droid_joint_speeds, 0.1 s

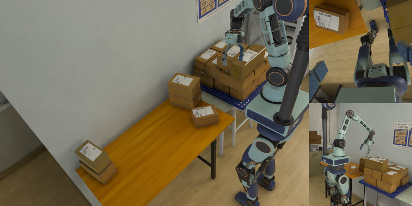R joints -4 17 -34 117 21 69 -34, 351 -88 1100, -18 31 -93, -15 -95 -29, 138. Torso joints 450. Base. Camera -332 1011 2027, 60 -41 -68, -67 -72 -16

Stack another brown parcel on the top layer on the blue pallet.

[-0.28, -0.26, 0.17, 0.22, -0.25, -0.28, -0.14, 0.00, 0.000, 0.000, 0.000, 0.00]
